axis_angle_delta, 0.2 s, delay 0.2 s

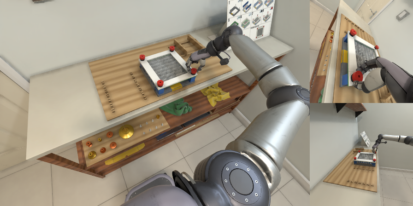R 473 -425 972, -1 -2 -100, 69 72 -2, 21, tips 9 22 104, 21 55 105, 5 57 105, -8 34 51. Base. Head -27 56. Camera 113 -34 1414, 51 -25 -82, -45 -89 0

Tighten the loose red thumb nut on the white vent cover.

position: 0.1 -0.1 0.1; rotation: 0.02 -0.04 -1.00 26.8; gripper: 0.4; thumb: 0.9 2.0 -0.6; index: -0.3 -0.8 -0.2; middle: -0.1 -1.2 -0.4; ring: 0.0 0.0 -0.2
base: 0.0 0.0 0.0
